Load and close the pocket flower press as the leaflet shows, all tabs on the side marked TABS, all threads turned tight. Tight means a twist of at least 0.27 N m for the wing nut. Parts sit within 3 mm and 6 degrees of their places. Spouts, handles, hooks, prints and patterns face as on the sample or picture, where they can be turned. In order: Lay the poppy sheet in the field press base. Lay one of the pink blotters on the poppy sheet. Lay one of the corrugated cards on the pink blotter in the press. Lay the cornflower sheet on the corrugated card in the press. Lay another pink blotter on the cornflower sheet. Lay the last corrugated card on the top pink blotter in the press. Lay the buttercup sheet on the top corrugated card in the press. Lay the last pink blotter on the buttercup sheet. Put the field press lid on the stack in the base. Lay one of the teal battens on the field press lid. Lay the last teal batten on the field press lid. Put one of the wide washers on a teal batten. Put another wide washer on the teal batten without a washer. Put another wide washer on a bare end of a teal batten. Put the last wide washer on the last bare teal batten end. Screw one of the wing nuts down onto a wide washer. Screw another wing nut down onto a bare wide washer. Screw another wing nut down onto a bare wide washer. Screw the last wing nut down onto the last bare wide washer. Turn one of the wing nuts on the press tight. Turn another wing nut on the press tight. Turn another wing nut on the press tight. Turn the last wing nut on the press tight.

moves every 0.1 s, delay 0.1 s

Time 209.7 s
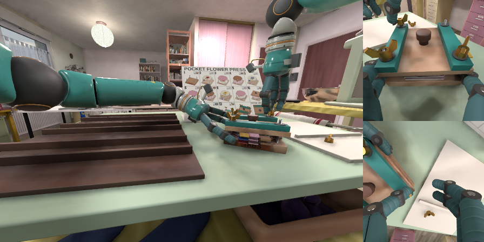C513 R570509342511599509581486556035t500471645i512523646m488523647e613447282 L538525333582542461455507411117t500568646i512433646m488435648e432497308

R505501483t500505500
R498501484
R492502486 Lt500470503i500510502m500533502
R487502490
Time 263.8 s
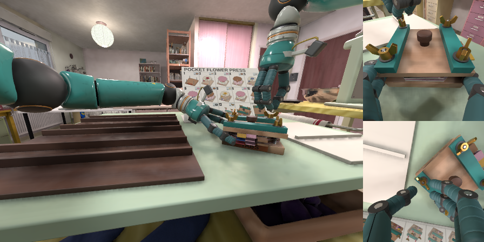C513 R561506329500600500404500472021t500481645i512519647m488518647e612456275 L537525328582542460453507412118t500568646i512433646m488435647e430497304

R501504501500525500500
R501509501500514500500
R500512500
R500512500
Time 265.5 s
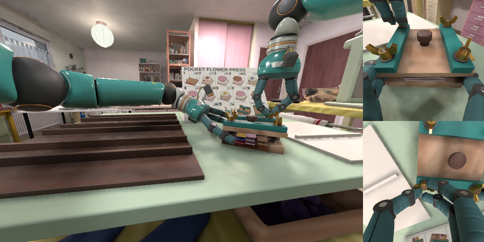C513 R562511329500600500408500539000t500490644i512512646m488501641e612456275 L536525328582542460453507412118t500568646i512433646m488435647e430496304

R500500499500530500500t500512495i500486495m500500501
R500500499500530500500t500511496i500488496
R500500499500530500500t500508497i500490497m500502502e500496499 Le500501501
R500500499500530501500t500506498i500491497m500504502
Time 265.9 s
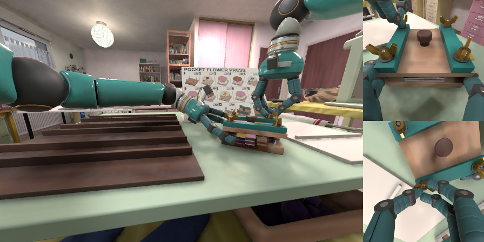C513 R563512329500600500435500576000t500490644i512513646m488501642e613456274 L536525328582542460453507412118t500568646i512433646m488435647e430497304

R500500499500530501500t500503498i500493498m500505502
R500500499500530500500t500502499i500494498m500505502
R500500499500528500500t500501500i500496499m500505502
R500500500500518500500t500501500
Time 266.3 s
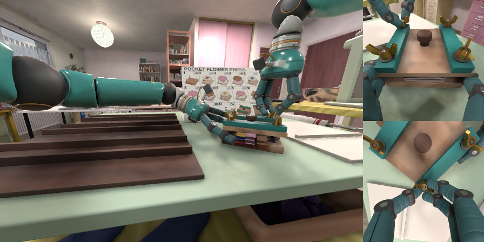C513 R565511335500600500473500596003t500489645i512513646m488505644e616455281 L538525334582542462455507411118t500568646i512433646m488435647e432496308

Rt500501500i500497499m500503501
Rt500501500
Ri500498499
R500501500500502500500t500500499m500502500
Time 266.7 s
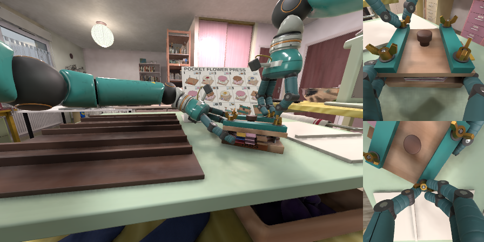C513 R565511335500600500489500599006t500488646i512513647m488509646e616455281 L538525334582542462455507411118t500568646i512433646m488435647e432496308

R500501499500512500500
R500501499500523500500e499496500
R500500498499535500500t500502499i500496499m500499500
R500500498500543500500t500504499i500495499m500498500
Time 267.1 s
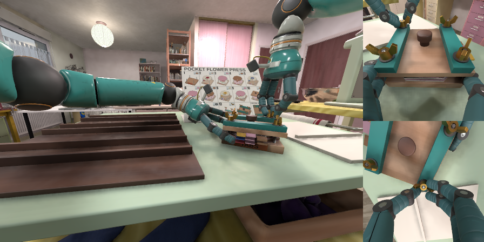C513 R565511334500600500507500600007t500487645i512513646m488510646e616454281 L538525334582542461455507411118t500568646i512433646m488435647e432496308

R499501498500546500500t500505498i500494498m500497499
R499500498500547500500t500505499e500494498
R499500498500548500500t500503499i500495498m500499500
R498500498500548500500
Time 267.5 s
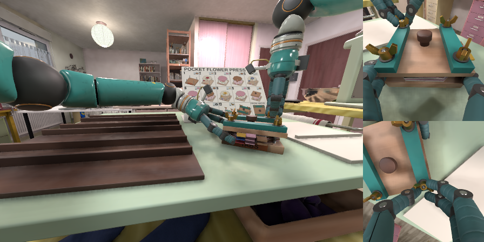C513 R563511327500600500569500572005t500488645i512512646m488508645e614452272 L536525328582542460453507412118t500568646i512433646m488435647e430496305

R498500499500547500500i500496499m500501501
R498500499500547500500t500502500i500497499
R498500500500548500500e498496501
R498501500499545500500i500496499
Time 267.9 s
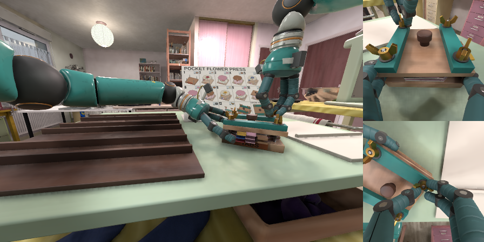C513 R564511333500600501600500510006t500488645i512513647m488508646e616451280 L538524334582542461455507411118t500568646i512433646m488435647e432496309

R499501501500528500500t500503499 Lt500470503i500512503m500532503
R503500503501487500500 L501500499
hold
hold
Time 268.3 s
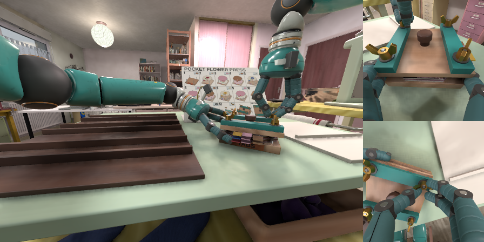C513 R563511332500600501600500491006t500488645i512513647m488509646e616451280 L538525334580542458451507413118t500569645i512432645m488434648e435496309

Rt500503499m500499500
Rm500501500
L500500500499499500500
R500500502500506500500t500502499i500497499
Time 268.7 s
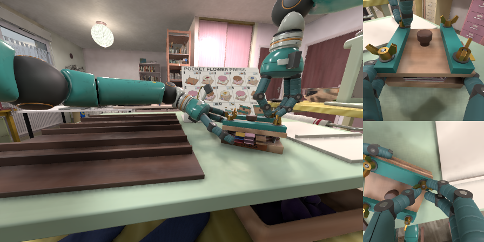C513 R563511332500600501600500493006t500488646i512513647m488508646e616451280 L538525334582542461454508412118t500569645i512433645m488435648e433496309

R500500502499513500500t500501499m500501500
R500501502499517500500i500498499
R500500500500500500500m500501500 L500500500500500500500
Rt500501500
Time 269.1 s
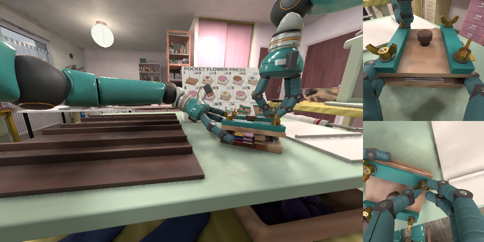C513 R563511332500600500598500482006t500488645i512513647m488510646e616451280 L538525334581542460453507412119t500569645i512433645m488435648e433496309

hold
hold
hold
hold
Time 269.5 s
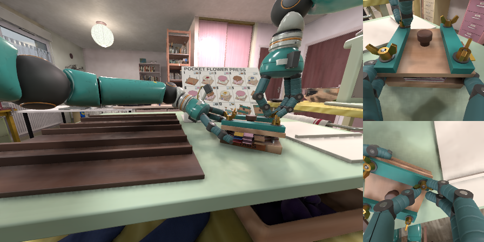C513 R563511332500600500599500489007t500488645i512513647m488510646e616452280 L538525334581542459452508413118t500569645i512433645m488435648e434496309

R501500503500506500500t500503499i500496499m500499500
R502500504500509500500
hold
hold
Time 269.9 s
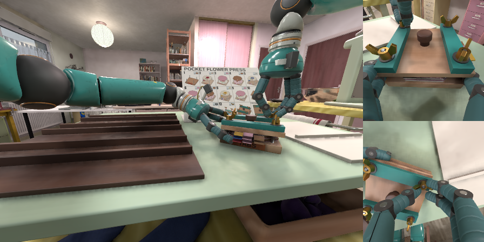C513 R563511332500600500599500485006t500488645i512513647m488510646e616452280 L538525334581542459452507413118t500569645i512433645m488435648e434496309

R503501504500495501500t500502499i500497499
R504500504500487501500t500500499i500499499m500502500
R504499503500486500500t500496500i500503500m500506501
R503497502500488500500t500494500i500505500m500508501
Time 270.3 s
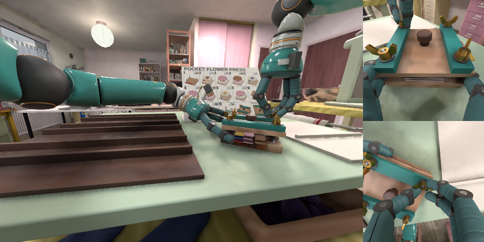C513 R564511333499600499600501500008t500487645i512512646m488510646e616452280 L538525334581542460453507412118t500569645i512433645m488434648e434496309

R501489502501490500500t500494500i500506500
R500483501501491500500i500506500m500504500
R497487500500483500500t500497500i500503500e497493501
R493496498500472500500t500499500i500501500e496497503
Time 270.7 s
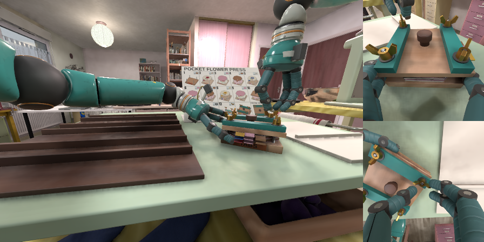C513 R564506333500600500599500517020t500480645i512518646m488517647e616451280 L538525334582542461453508412118t500569645i512433645m488435648e433496309

R490500497500460500500t500501500e496500504 L500501499
R489500496500451500500
R489499497500448500500 L500502499500499500500
R489500497500447500500 L500503498
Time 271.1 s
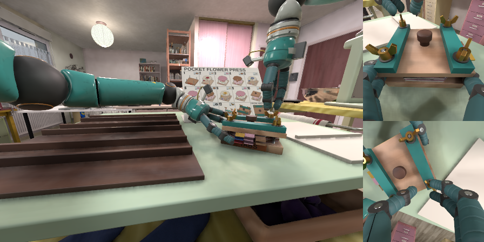C513 R558506325500600500570500571021t500481645i512519646m488518647e612451274 L536525328581542459452508413118t500569645i512433645m488435648e431496304

R490500497500447500500
R491500497500447500500e496502504
R491499497500447500500e495499504
R490499497500447500500e497501503
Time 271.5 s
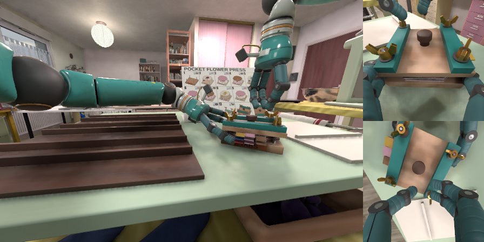C513 R555506330500600500495500600020t500481645i512519646m488518647e613453283 L538525334582542461454508411118t500569645i512433645m488435648e432496308

R489500497500446500500e496505505
R489500496500446500500e495504505
R488500496500447500500e495503505
R487499496500447500500e494503506
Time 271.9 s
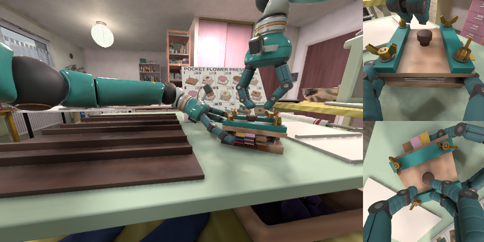C513 R550506329500600500424500565020t500481645i512519646m488518647e611454285 L538525334582542461454508411118t500569645i512433645m488435648e432496308

R487499496500447500500e493503506
R488500496500447500500e493503506
R489500496500447500500e494505505
R489500497500447500500e494503505
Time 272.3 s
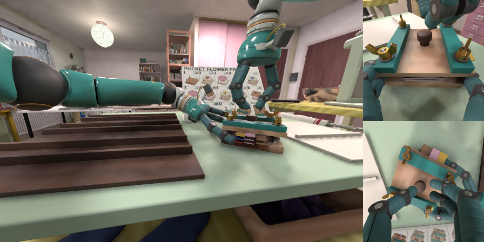C513 R545505327500600501401500490020t500481645i512519646m488518647e608455288 L538525334582542461454508411118t500569645i512433645m488435648e432496308

R489501497500447500500
R490500497500446500500
R490500497500446500500
R491500497500447500500e495503504
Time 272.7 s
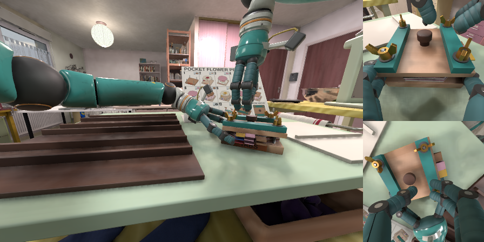C513 R538505320500600501438500421020t500481645i512519646m488518647e603457283 L536525328581542460453508412118t500569645i512433645m488435648e430496304

R491500497500447500500e494501504
R490499497500447500500e493503505
R489500497500447500500e493504505
R489501497500450500500e493505505
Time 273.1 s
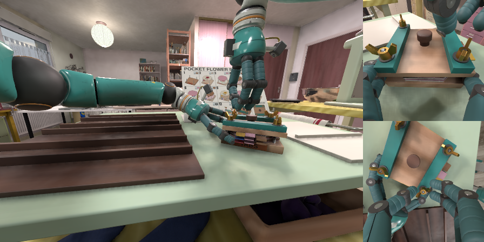C513 R536505324500600500516500401020t500481645i512519646m488518647e602458292 L538525334582542461454508411118t500569645i512433645m488435648e432496308

R490500497500459500500e494503504
R493500498500471500500e495501503
R496499499500485500500
R499500500500495500500 Li500512503m500531503
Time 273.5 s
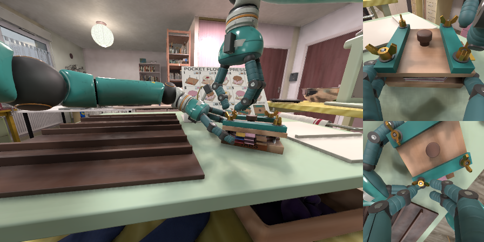C513 R532505323500600500565500424020t500481645i512519646m488518647e600460294 L538525334582542461454508411118t500569645i512433645m488435648e432496308

hold
hold
R499501501500492500500
R498503501500484500500
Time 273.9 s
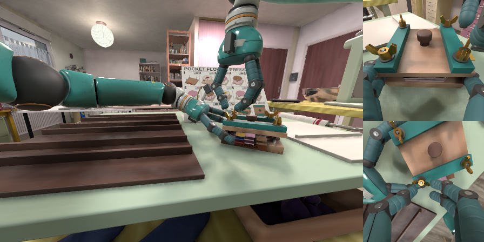C513 R532505323500600500568500426020t500481645i512519646m488518647e599460294 L538525334582542461454508411118t500569645i512433645m488435648e432496308

R498507500500487500500
R499510500500493500500
R499512500
R500512500500499500500
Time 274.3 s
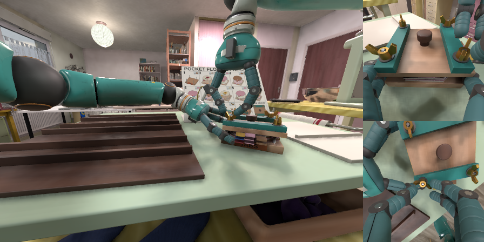C513 R531509323500600500579500439020t500481645i512519646m488518647e599462295 L538525334582542461454508411118t500569645i512433645m488435648e432496308

R500507500
hold
hold
R500500500500502501500t500505500i500496500m500495500
R500500500500504501500
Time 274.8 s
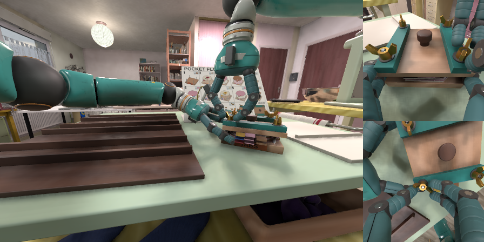C513 R531511323500600500579500439020t500481645i512519646m488518647e599464295 L538525334582542461454508411118t500569645i512433645m488435648e432496308

R500500500500507500500t500505500i500496500m500495500
R499500500500509500500t500503500i500496500m500497500
R499500501500515500500t500504499i500498500m500497499
R500500501500521500500t500510496i500493498m500492497
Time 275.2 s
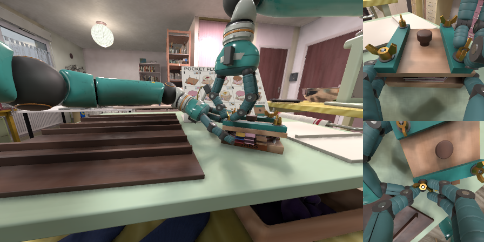C513 R531511323499600500573501432011t500486646i512515646m488513647e599464295 L538525334582542461454508411118t500569645i512433645m488435648e432496308

R500501501500525500500t500510496i500492497e499495500
R500501501500527500500
R500500501499528500500t500509496m500497499
R500500501499529500500i500492497
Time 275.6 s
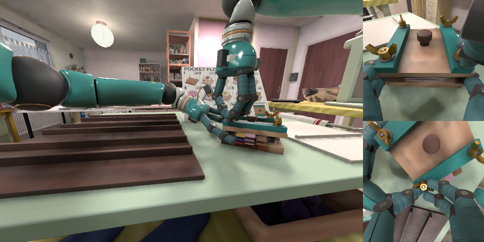C513 R528511318499600501542501409005t500488645i512514646m488506644e596462287 L536525328581542460453508412118t500569645i512433645m488435648e430496304

R500500501500529500500t500510496
R500500501500529500500m500499500
R500500501500529500500t500509497
R500500501500529500500t500508497i500493498
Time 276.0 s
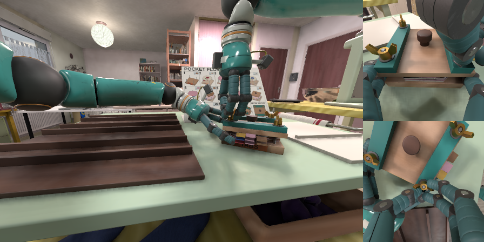C513 R528511319499600500500500400003t500489645i512514646m488504644e596462288 L536525328581542460453508412118t500569645i512433645m488435648e430496304

R500500501500530500500t500507497i500494498m500501500e499495500
R500500501499528500500t500506498m500502501
R500500501499517500500t500504498i500495498m500503501
R500500500t500504499i500496499
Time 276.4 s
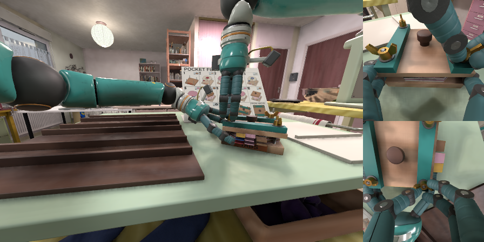C513 R528511319500600500458500409004t500489645i512514646m488505644e595461288 L536525328581542460453508412118t500569645i512433645m488435648e430496304

Rt500503499m500503501
hold
R500500500501502500500i500497499
R500500501500510500500t500503499
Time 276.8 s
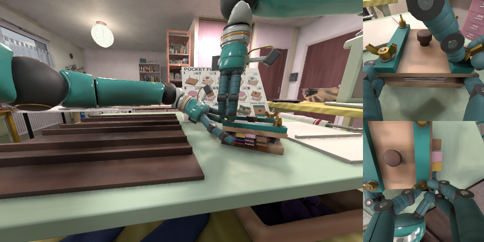C513 R528511319500600500453500412006t500488645i512514647m488508645e595461288 L536525328581542460453508412118t500569645i512433645m488435648e430496304

R501500501500519500500
R501501501500523500500
R501501501500523500500
R501500501500523500500
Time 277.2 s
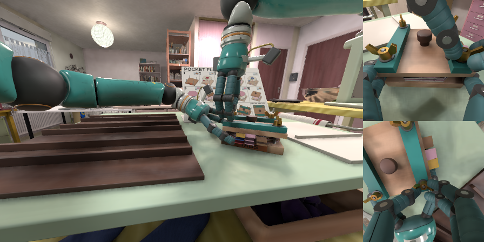C513 R529511320500600500431500427006t500488645i512514647m488508645e596461288 L536525328581542460453508412118t500569645i512433645m488435648e430496304

R501500501500523500500
R501501501500521500500
R501501501500519500500e501495499
R501500501500519500500
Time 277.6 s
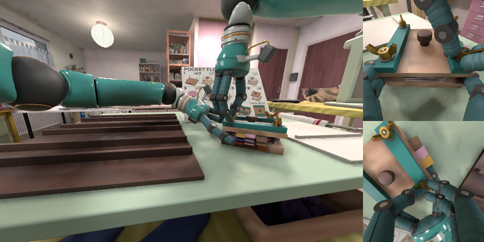C513 R529511320500600500412500452006t500488645i512514647m488508645e596461288 L536525328581542460452508412118t500569645i512433645m488435648e430496304

R501500501500519500500
R501500501500519500500
R501501501500519500500
R501501501500518500500
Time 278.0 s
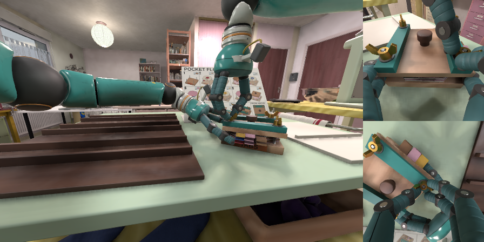C513 R529511320500600500402500478006t500488645i512514647m488508645e596460287 L536525328581542460452508412118t500569645i512433645m488435648e430496304

R501500501500518500500
R501500501500519500500
R501501500500519500500
R501501500500519500500
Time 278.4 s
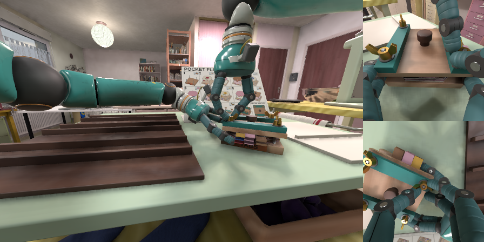C513 R530511320500600500400500505006t500488645i512514647m488508645e596460287 L536525328581542459452508412118t500569645i512433645m488435648e430496304

R501500500500518500500
R501500500500514500500
R500501501500510500500
R500501501500508500500
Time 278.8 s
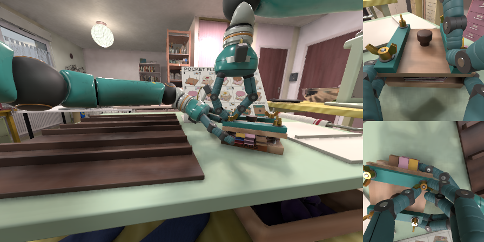C513 R530511320500600500404500527006t500488645i512514647m488508645e596460287 L536525328581542459452508412118t500569645i512433645m488435648e430496304

R500500500501507500500
R500500500501507500500
R500500501500507500500
R500501501500507500500 Lm500530503
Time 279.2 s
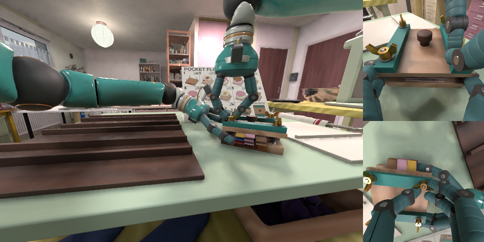C513 R530511320500600500406500535006t500488645i512514647m488508645e597460287 L536525328581542459452508413118t500569645i512433645m488435648e430496304

R500501501500507500500e501495499
R501500500500507500500
R501500500500508500500
R500501501500508500500
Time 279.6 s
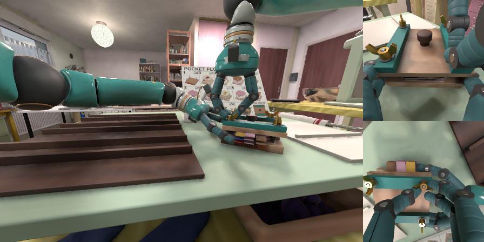C513 R532511326500600500409500542006t500488645i512514647m488508645e599458294 L538525334582542461454508412118t500569645i512433645m488435648e432496309

R500501501500507500500
R500500500500507500500
R500500500500507500500
R500501501500508500500
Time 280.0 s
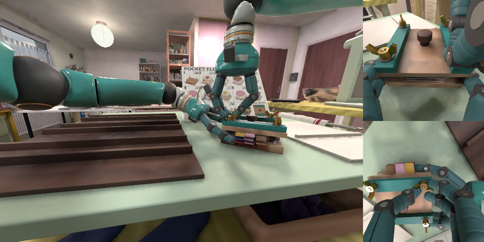C513 R532511326500600500413500550006t500488645i512514647m488508645e599458294 L538525334582542461454508412118t500569645i512433645m488435648e432496309

R500501500500508500500
R501500500500507500500
R501500501500507500500
R500501501500508500500
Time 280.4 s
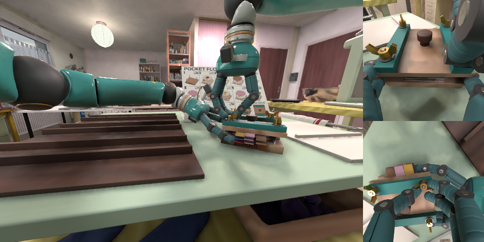C513 R533511326500600500418500557006t500488645i512514647m488508645e600458294 L538525334582542461454508412118t500569645i512433645m488435648e432496309

R500501500500508500500
R501500500500507500500
R501500501500507499500
R500501501500508499500
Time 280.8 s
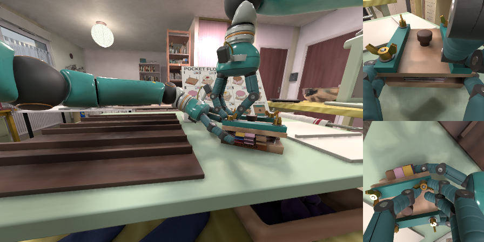C513 R533511326500600500423500564006t500488645i512514647m488508645e600458294 L538525334582542461453508412118t500569645i512433645m488435648e432496309

R500501501501508500500
R501500500501508500500
R501500500500508500500
R501501501500507500500
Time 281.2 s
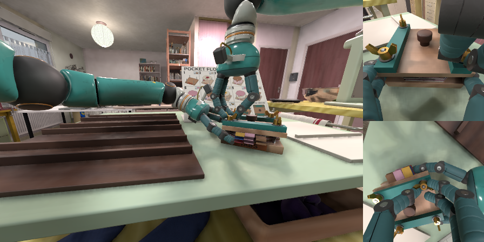C513 R533511326500600500430500571006t500488645i512514647m488508645e600458294 L538525334582542460453508412118t500569645i512433645m488435648e433496309

R501501501500507500500
R501500500500508500500
R501500500500508500500
R500501501500508500500
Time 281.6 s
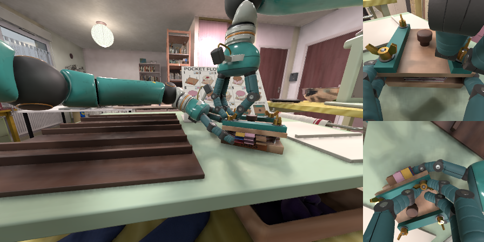C513 R533511325500600500435500576006t500488645i512514647m488508645e600458294 L538525334582542460453508412118t500569645i512433645m488435648e433496309

R500501501500508500500
R501500500500508500500
R501500500500508500500
R501501501500508500500
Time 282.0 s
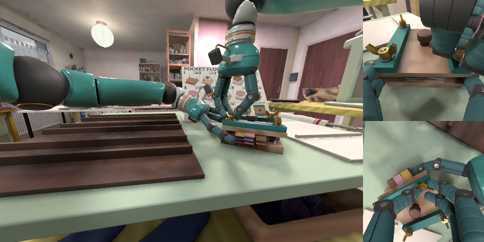C513 R533511325500600500444500583006t500488645i512514647m488508645e600458294 L538525334582542460453508412118t500569645i512433645m488435648e433496309

R501501501500508500500
R501500501500508499500
R501500501500508499500
R501501501500508500500
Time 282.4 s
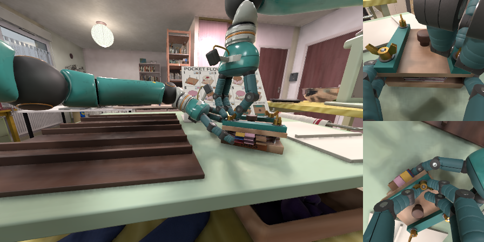C513 R533511325500600500451500587006t500488646i512514647m488508645e600458294 L538525334582542460453508412118t500569645i512433645m488434648e433496309

R501501500500508500500
R500500500500498500500 L500500500500500500500
hold
hold
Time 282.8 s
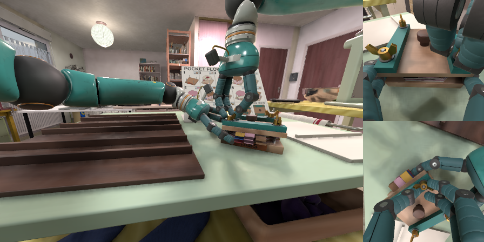C513 R533511325500600500452500588006t500488645i512514647m488508645e600458294 L538525334581542460453508412118t500569645i512433645m488434648e433496309

hold
hold
R500500501500504500500
R501501501500508500500
hold
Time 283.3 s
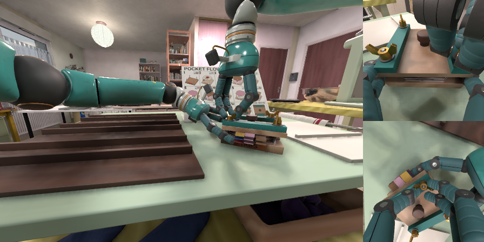C513 R533511325500600499454500589006t500488646i512514647m488508645e600458294 L538525334581542460453508412118t500569645i512433645m488434648e433496309

hold
R501501501501504499500
R501500501501506499500
R501500501500505500500
